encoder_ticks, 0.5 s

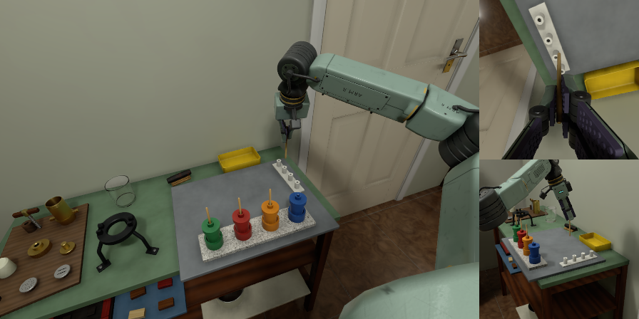R joints 39 104 -73 96 -92 94 -122, 800 91 225, 35 0 -94, 0 100 0, 4. Torso joints 583. Base. Camera 184 201 596, 80 6 -60, 1 -100 -8
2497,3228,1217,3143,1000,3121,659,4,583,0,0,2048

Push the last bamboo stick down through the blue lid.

2612,3236,1296,3386,1080,3155,802,0,583,0,0,2048
